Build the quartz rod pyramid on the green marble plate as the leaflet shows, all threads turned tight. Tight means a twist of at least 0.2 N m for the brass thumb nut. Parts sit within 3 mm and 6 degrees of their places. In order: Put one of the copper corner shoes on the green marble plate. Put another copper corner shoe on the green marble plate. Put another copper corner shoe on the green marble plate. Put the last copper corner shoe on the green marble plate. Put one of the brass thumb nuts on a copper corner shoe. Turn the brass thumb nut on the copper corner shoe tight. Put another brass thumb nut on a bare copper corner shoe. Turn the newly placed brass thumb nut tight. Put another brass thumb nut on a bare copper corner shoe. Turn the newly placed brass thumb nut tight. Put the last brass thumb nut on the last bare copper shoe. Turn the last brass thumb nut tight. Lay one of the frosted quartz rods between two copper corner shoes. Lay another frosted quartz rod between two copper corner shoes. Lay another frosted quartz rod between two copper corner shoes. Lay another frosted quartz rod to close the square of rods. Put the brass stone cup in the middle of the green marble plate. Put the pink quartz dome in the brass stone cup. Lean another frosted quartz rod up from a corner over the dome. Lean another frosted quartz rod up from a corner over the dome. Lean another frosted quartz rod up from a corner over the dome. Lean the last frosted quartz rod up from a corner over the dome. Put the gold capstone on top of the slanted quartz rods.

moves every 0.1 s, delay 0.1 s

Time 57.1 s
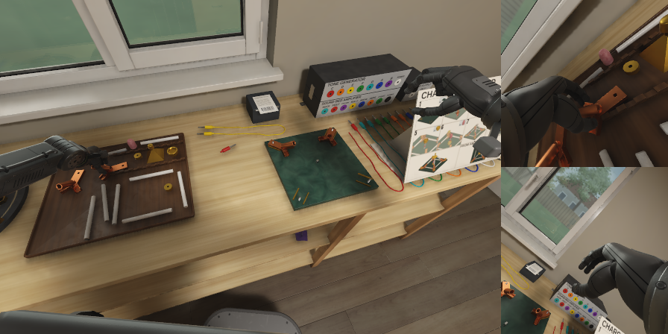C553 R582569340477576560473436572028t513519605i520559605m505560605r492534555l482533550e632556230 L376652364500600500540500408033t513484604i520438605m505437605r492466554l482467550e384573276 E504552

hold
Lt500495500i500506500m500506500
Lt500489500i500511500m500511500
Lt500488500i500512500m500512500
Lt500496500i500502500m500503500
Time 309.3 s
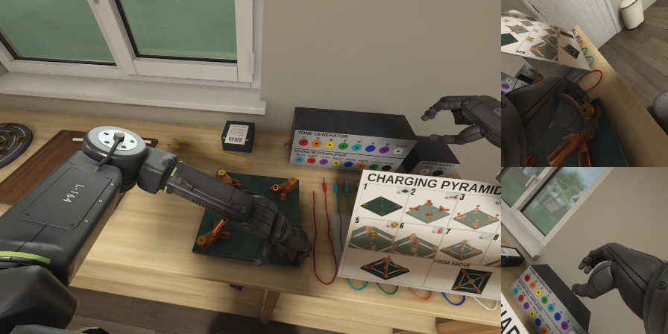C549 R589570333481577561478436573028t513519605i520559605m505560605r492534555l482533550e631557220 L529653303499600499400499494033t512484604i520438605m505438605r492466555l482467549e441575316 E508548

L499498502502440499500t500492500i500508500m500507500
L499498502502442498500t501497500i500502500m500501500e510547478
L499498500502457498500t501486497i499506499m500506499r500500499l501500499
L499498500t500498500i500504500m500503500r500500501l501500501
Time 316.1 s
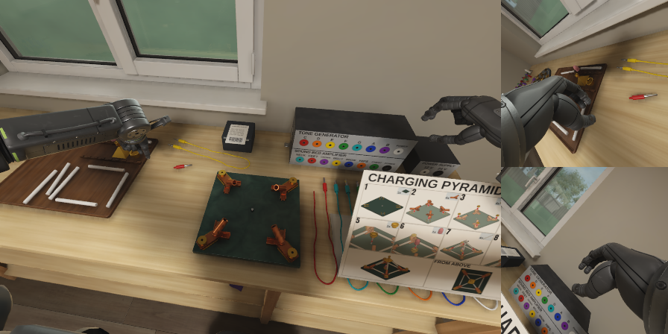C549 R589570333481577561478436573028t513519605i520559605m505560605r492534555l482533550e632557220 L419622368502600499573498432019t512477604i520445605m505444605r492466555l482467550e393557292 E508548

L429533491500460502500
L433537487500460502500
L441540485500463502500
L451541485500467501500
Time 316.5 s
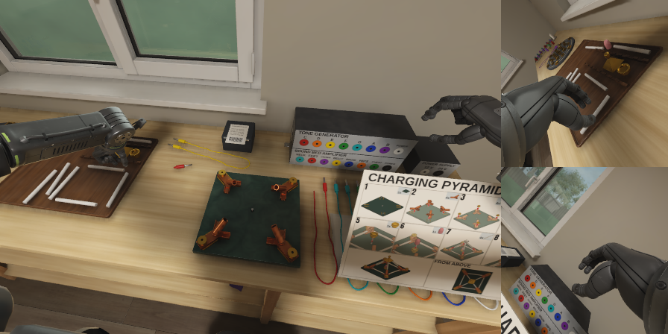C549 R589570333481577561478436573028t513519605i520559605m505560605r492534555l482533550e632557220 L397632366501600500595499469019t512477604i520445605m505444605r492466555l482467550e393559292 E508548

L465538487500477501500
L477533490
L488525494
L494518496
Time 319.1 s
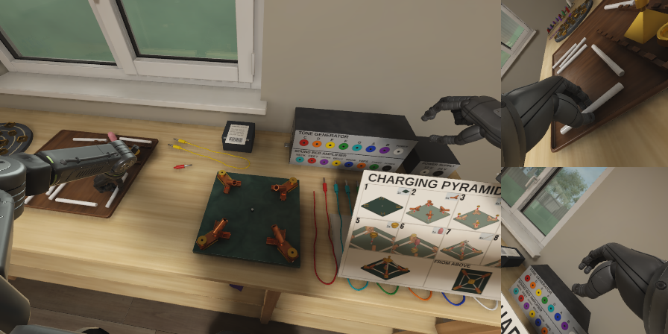C549 R589570333481577562478436573028t513519605i520559605m505560605r492534555l482533550e631557220 L386658362500600500600500493011t512473605i520450605m505448605r492466555l482467550e400573297 E508548

Lt500500499i500500499
Lt500494498i499503499
L500500499t501491497i499504498m500503498r500500497l500500498
L500496499l501500498
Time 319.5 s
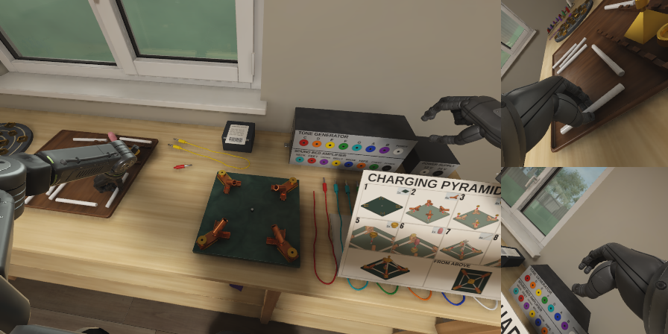C549 R589570333481577561478436573028t513519605i520559605m505560605r492534555l482533550e631557221 L386658362500600500600500493009t512472605i520451606m506451605r492466555l482467550e400573297 E508548

L500490499
L500483499m499503499r500500498l501500498
L500479499r500500498
L500482499
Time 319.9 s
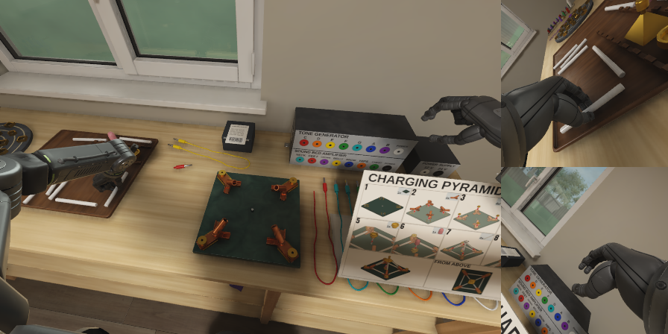C549 R589570333481577561478436573028t513519605i520559605m505560605r492534555l482533550e632557220 L386656362500600500600500493008t513471604i520451605m506451605r492466552l482467548e399572297 E508548

Lr500500498l500500498
L500495499
hold
Lr500499498l500499498
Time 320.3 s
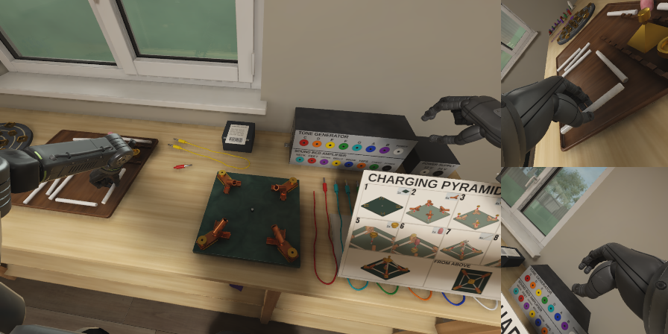C549 R589570333481577561478436573028t513519605i520559605m505560605r492534555l482533550e632557220 L386652362500600500600500493008t512471604i520451605m505451605r492466550l482467546e397570296 E508548

hold
L501498499
L505495499500501500500
L511491500500503500500
L521488501500508500500
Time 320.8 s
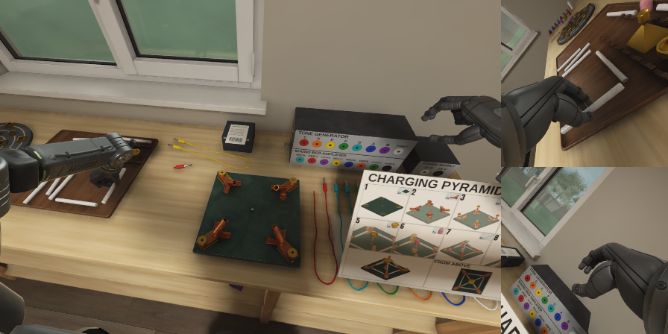C549 R589570333481577561478436573028t513519605i520559605m505560605r492534555l482533550e632557220 L387652362500600500600500493008t512471604i520451605m505451605r492465548l482466544e397569296 E508548

L533486501500513500500
L546486503500519500500e501489503
L557486503500522500500
L563488504500525500500
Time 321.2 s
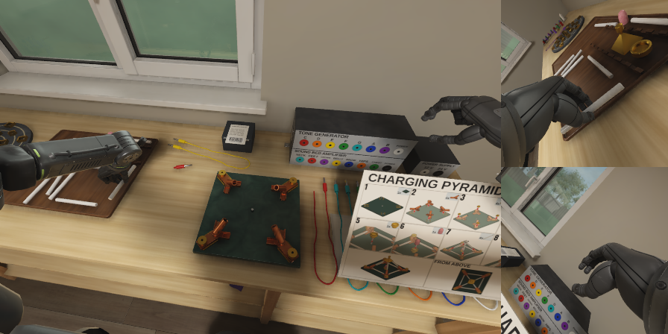C549 R589570333481577561478436573028t513519605i520559605m505560605r492534555l482533550e632557220 L397648363500600500598500479008t512471604i520451605m505451605r492465548l482466544e397567295 E508548

L566489504500526500500
L567491504500526500500e512495511
L567492504500526499500e516495515
L567492503500527499500
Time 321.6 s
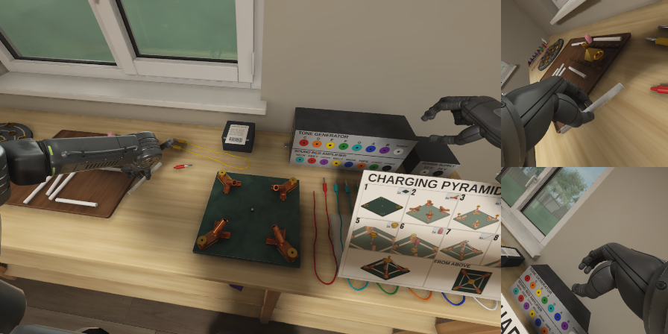C549 R589570333481577561478436573028t513519605i520559605m505560605r492534555l482533550e631557220 L417645365499600500588501453008t512471604i520451605m505451605r492465548l482466544e399565298 E508548

L567493503500527499500
L567493503501527500500
L567494503500526500500e525498518
L567495503500526500500e528498519
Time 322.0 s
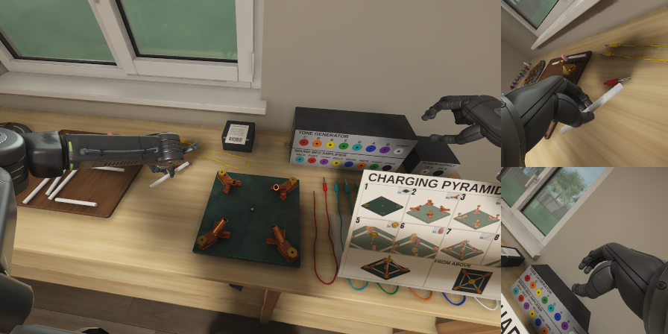C549 R589570333481577561478436573028t513519605i520559605m505560605r492534555l482533550e631557220 L438642366500600500571500430008t512471604i520451605m505451605r492465548l482466544e404564302 E508548

L568496503500526499500e530498519
L567496503500527499500
L567497503500527499500
L567497502500527499500
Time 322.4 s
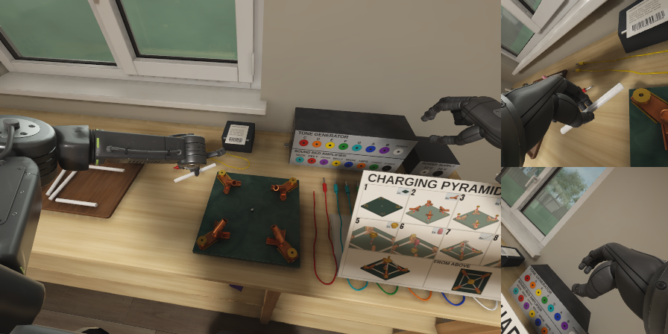C549 R589570333481577561478436573028t513519605i520559605m505560605r492534555l482533550e631557220 L459642367500600500549500413008t512471604i520451605m505451605r492465548l482466544e413563308 E508548

L567498502500526499500e534503515
L567499501501526499500e537501515
L567500501501526500500
L567502500501527500500
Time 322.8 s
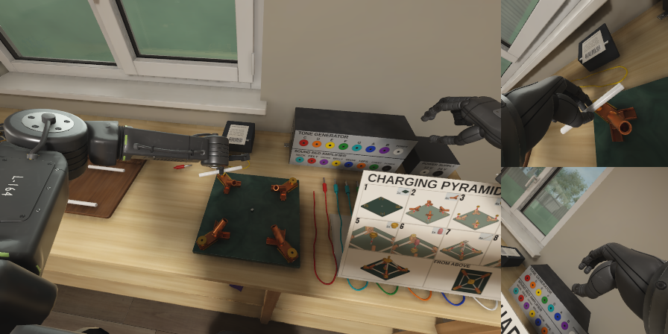C549 R589570333481577561478436573028t513519605i520559605m505560605r492534555l482533550e631557220 L482641368500600500519500402008t512471604i520451605m505451605r492465548l482466544e426564314 E508548

L566504499500526500500
L561508496500523499500e539508508
L552512494500519499500
L535516490
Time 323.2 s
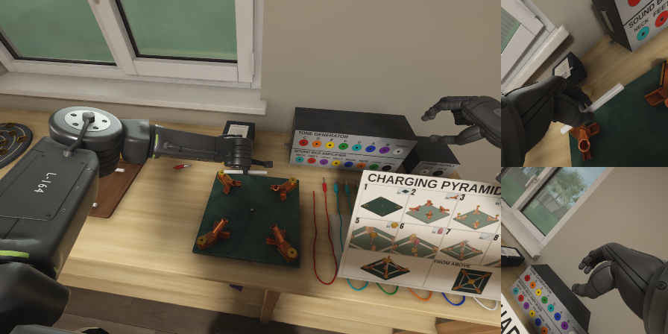C549 R589570333481577561478436573028t513519605i520559605m505560605r492534555l482533550e631557220 L502643368500600500494500400008t512471604i520451605m505451605r492465548l482466544e437566317 E508548

L519520488
L506519488
L501514490t500493498m500504498r500499500
L499508493
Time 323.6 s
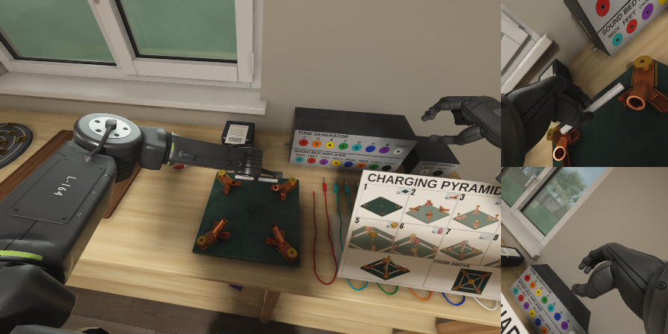C549 R589570333481577561478436573028t513519605i520559605m505560605r492534555l482533550e631557220 L507649365500600500488500401008t512471604i520451605m505451605r492465548l482466544e441569317 E508548

hold
L499501498500501500500
hold
hold
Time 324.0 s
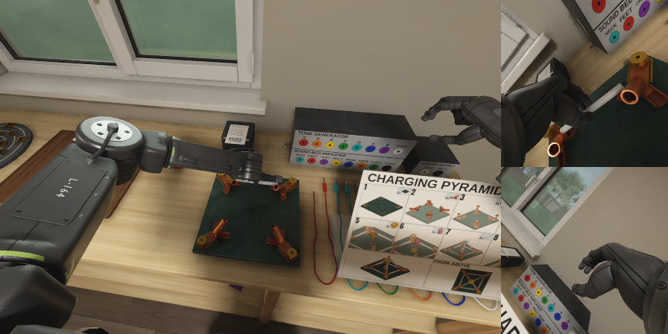C549 R589570333481577561478436573028t513519605i520559605m505560605r492534555l482533550e631557220 L507650364500600500488500401008t512471604i520451605m505451605r492464548l482466544e441571317 E508548

hold
hold
hold
L498499499
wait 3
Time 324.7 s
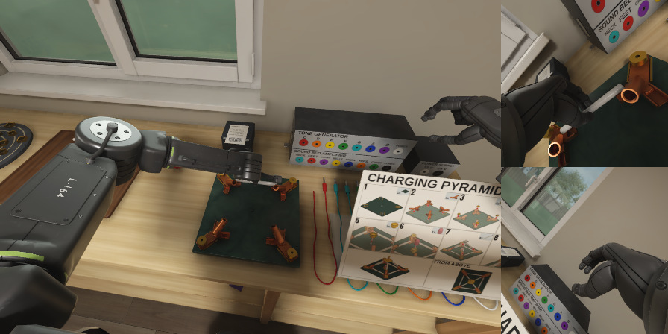C549 R589570333481577561478436573028t513519605i520559605m505560605r492534555l482533550e631557220 L507650364500600500487500401008t512471604i520451605m505451605r492464548l482466544e440571316 E508548

hold
L498500498500499499500
L497501496
L497503496
L497504497
L498506498
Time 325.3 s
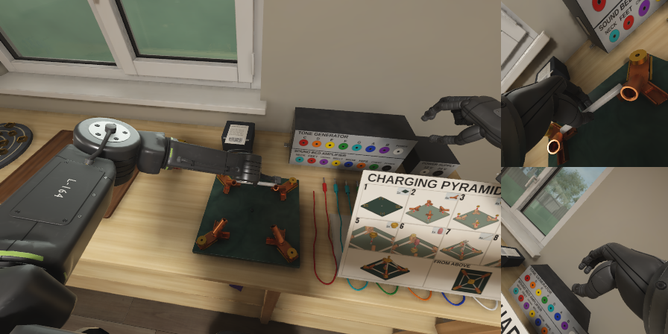C549 R589570333481577561478436573028t513519605i520559605m505560605r492534555l482533550e631557220 L506651363501600500488500401008t512471604i520451605m505451605r492464548l482466544e440571316 E508548

L498507499
L499507499
L499505499
hold
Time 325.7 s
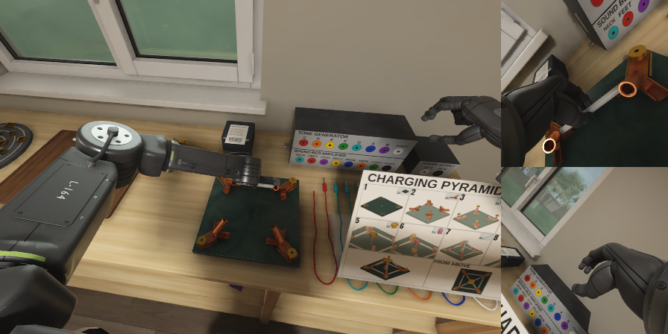C549 R589570333481577561478436573028t513519605i520559605m505560605r492534555l482533550e631557220 L506653363501600500488500401008t512471604i520451605m505451605r492464548l482466544e440573316 E508548

hold
hold
Lt501494499i499503499m500503499
Lt500498500i500501500m500501500
Lt500501500i500499500m500499500
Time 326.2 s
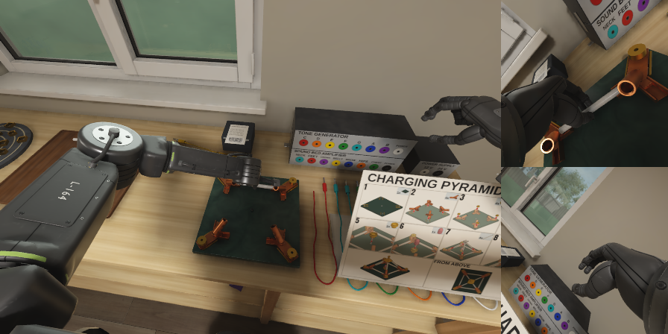C549 R589570333481577561478436573028t513519605i520559605m505560605r492534555l482533550e631557220 L506654363501600500488500401008t512472605i520451605m505451605r492464548l482466544e440573316 E508548

Li500499500m500498500
Lt500502500i500498500m500498500
Lt500502500i500497500m500497500
Lt500504500i500494500m500496500r500500502l500500501
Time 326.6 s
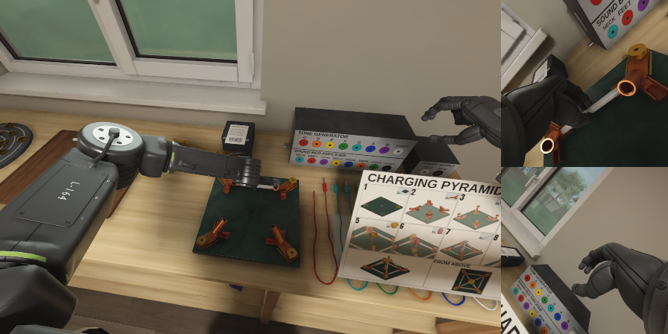C549 R589570333481577561478436573028t513519605i520559605m505560605r492534555l482533550e631557220 L506654363501600500488500401011t512473605i520450605m505449605r492464548l482466544e440573316 E508548

Lm500496500r500500503
Li500497500r500500503l500501504
L499498499t501501500r500502505
L499492499r500502503l500500503e499493501
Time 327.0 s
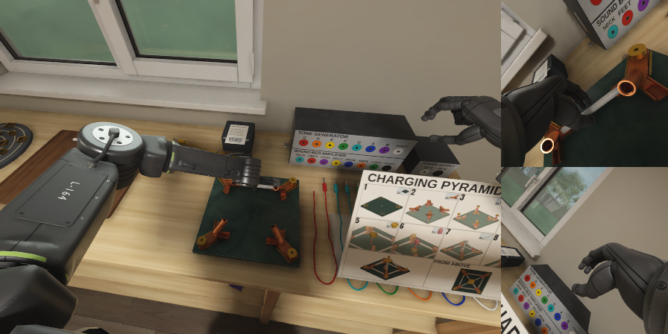C549 R589570333481577561478436573028t513519605i520559605m505560605r492534555l482533550e631557220 L506654363501600500488500401019t512477605i520444605m505445605r492464551l482466545e440573316 E508548

L498484499r500501503l500500501e498489502
L490473499l500500501e489480502
L480465498l500500501
L462462496r500500501
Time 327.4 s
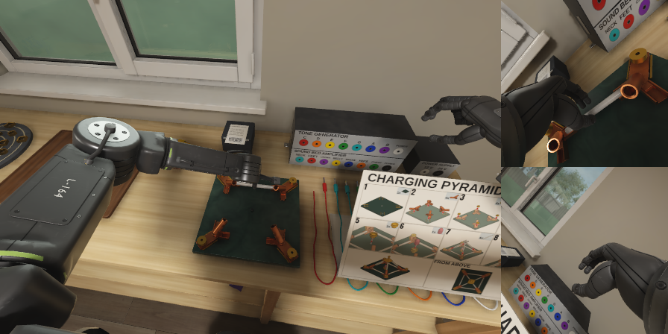C549 R589570333481577561478436573028t513519605i520559605m505560605r492534555l482533550e631557220 L505648363501600500488500401020t513477605i520444605m505444605r492466555l482467548e437568316 E508548

L446465494
L434472493l501501501e438477481
L427478492e436481475
L423485491e437484470
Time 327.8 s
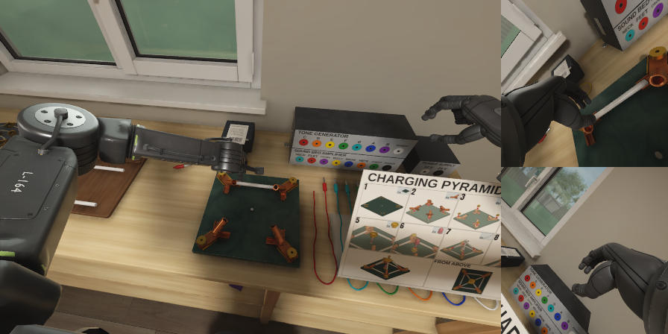C549 R589570333481576562478436573028t513519605i520559605m505560605r492534555l482533550e631557220 L492639362501600500488500401020t513477605i520444605m505444605r492466555l482467549e424562314 E508548

L422489491500501500500e438488465
L421492491e443490460
L421495491e446493457
L421497491e451495455
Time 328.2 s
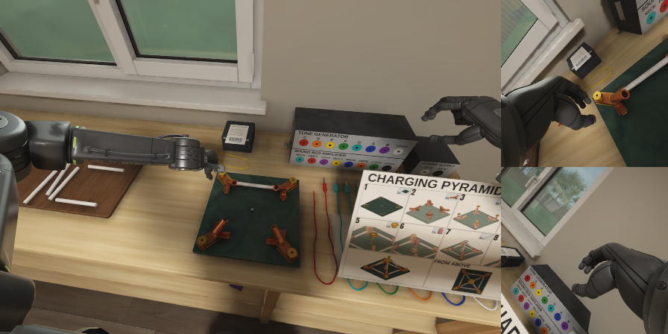C549 R589570333481576562478436573028t513519605i520559605m505560605r492534555l482533550e631557220 L469635360501600501488501401020t513477605i520444605m505444605r492466555l482467550e405558303 E508548

L422498491e454501452
L422500491e459505451
L422501491
L422502491
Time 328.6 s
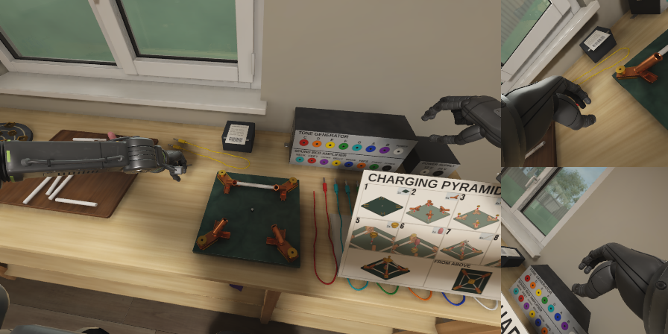C549 R589570333481577561478436573028t513519605i520559605m505560605r492534555l482533550e632557220 L442634357501600500487501401020t513477605i520444605m505444605r492466555l482467550e387558285 E508548

L422503491
L422504492500501501500
L422505492
L422506492
